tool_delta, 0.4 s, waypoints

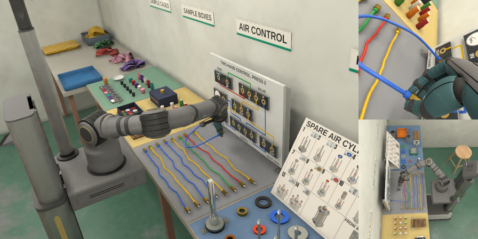R 82 785 1284, 17 99 1, -9 0 100, 9, tips 12 29 104, 18 49 105, 3 52 104. Base. Camera 881, -6 48 88, 99 12 0

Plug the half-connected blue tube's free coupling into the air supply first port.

R481576495492488462491t504518493i499487494m500496499 B500500500
